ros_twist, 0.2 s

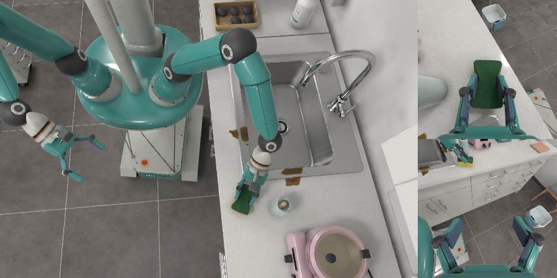R 454 -5 1125, 35 67 -65, 93 -31 18, 96. L 492 458 956, 62 -21 -76, -32 -95 0, 39. Camera 647 341 1920, -35 -2 -94, -7 100 1

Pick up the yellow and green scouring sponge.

right_twist: {linear: {x: 0.000, y: 0.000, z: 0.000}, angular: {x: 0.00, y: 0.00, z: 0.00}}
right_gripper: {position: 0.096}
left_twist: {linear: {x: -0.165, y: 0.007, z: 0.069}, angular: {x: 0.04, y: 0.04, z: -0.04}}
left_gripper: {position: 0.038}
